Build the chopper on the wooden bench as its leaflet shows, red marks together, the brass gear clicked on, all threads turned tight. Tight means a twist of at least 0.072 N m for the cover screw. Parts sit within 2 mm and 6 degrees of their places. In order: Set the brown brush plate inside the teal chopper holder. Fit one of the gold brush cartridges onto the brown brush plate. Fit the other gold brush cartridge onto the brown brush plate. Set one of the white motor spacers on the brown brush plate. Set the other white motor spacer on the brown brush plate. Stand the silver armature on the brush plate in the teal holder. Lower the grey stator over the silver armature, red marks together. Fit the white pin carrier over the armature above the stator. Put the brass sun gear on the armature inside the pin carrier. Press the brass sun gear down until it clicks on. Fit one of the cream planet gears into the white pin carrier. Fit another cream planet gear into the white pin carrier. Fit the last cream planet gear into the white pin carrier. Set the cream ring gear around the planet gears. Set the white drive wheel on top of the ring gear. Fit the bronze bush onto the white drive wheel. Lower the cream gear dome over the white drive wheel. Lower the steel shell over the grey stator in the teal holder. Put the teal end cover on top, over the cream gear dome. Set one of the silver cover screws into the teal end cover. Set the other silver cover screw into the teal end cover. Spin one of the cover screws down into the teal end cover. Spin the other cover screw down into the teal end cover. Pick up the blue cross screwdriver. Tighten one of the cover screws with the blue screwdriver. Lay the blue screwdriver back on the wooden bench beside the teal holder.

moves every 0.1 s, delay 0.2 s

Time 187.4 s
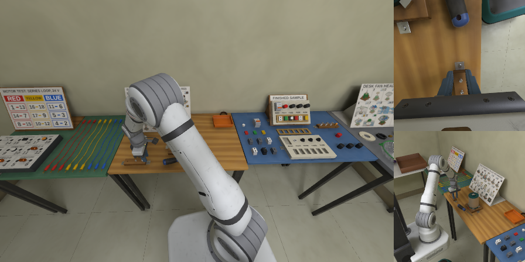C545 R425668364500600500502500400025e473544319

R496507500
R498504500
hold
hold
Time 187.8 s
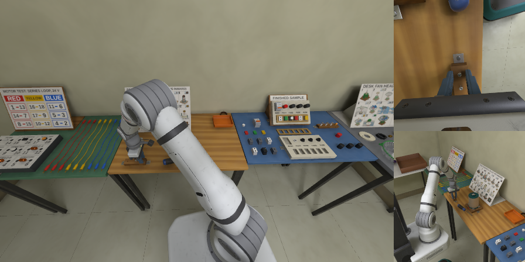C545 R421670364500600500502500400025e471547320

R501500500500500500475
hold
hold
hold
hold
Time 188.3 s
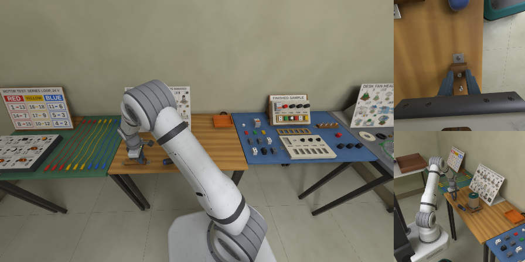C545 R421671364500600500502500400016e471547320

hold
hold
hold
R501492500
R503482502
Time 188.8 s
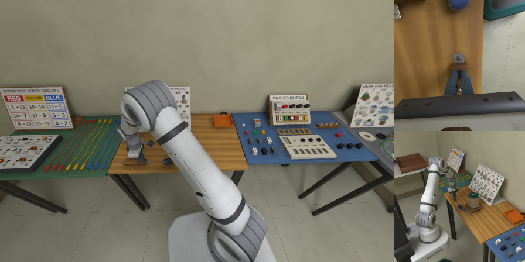C545 R421671364500600500502500400008e471547320

R511472508
R520467514
R528466519
R533467522
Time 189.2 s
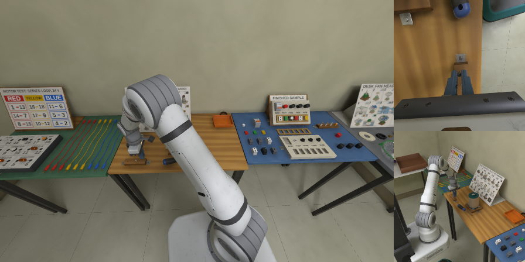C545 R425660367500600500502500400008e477541318

R535468523
R535469524
R534469524
R534469524501500500500
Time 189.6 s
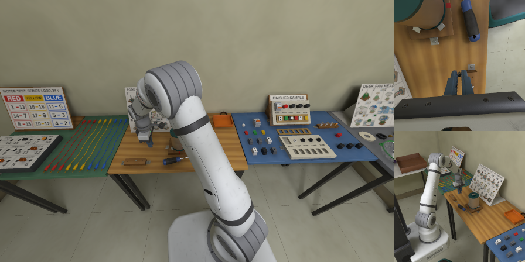C545 R439647377499600500502500400008e488534318

R534469523
R534471522
R530478521
R526487518
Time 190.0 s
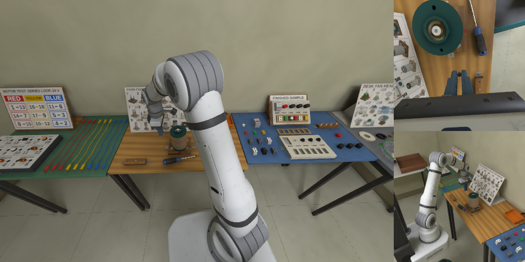C545 R454634386499600500502500400008e498530317

R519501513
R512512509
R506517504
R502515501
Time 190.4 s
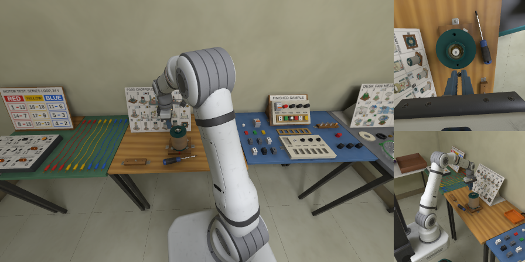C545 R462633392499600500502500400008e501530319

hold
R500503500
R500500500
hold
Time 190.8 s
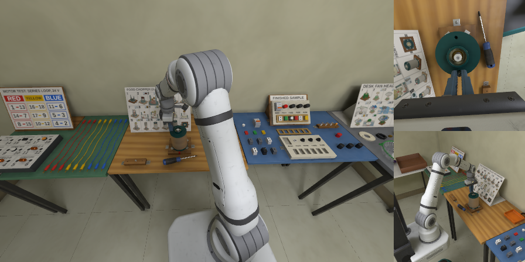C545 R463637393499600500502500400008e501531321

R500500500500498500500
R500500500500492500500
R500501500499485500500
R500502499499482500500
R500502499500481500500
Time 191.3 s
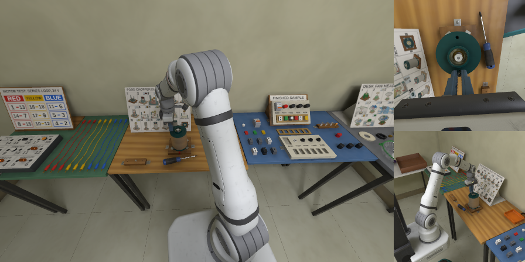C545 R463637393499600500509500400008e500531321

R500502500500481500500
R500503500500482500500
R500505500500489500500
R500505500500499500500
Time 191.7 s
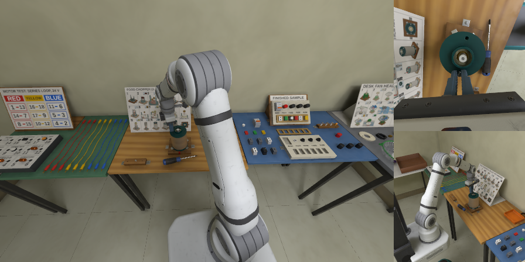C545 R463638393500600500536500407008e500532322

R500503500500519500500
R500501500500537500500
R500501500500546500500
R500501500500545500500
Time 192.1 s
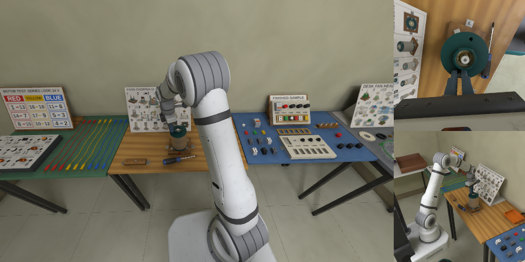C545 R463640392499600500525500403008e500532322

R500501500500529500500
hold
hold
hold
